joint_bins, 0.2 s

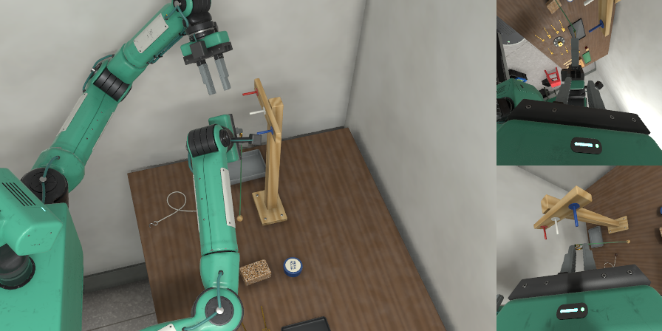R joints 91 -20 -68 72 -121 70 92, 542 384 456, 40 62 -68, 12 -77 -63, 14. L joints 80 70 -30 91 -55 105 102, 501 430 588, 22 -71 -67, 82 -24 52, 32. Torso joints 695. Camera 428 -713 1745, 8 61 -79, 99 -12 0

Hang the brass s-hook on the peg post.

128 127 129 121 130 125 122 23 128 128 128 128 128 128 128 74 128
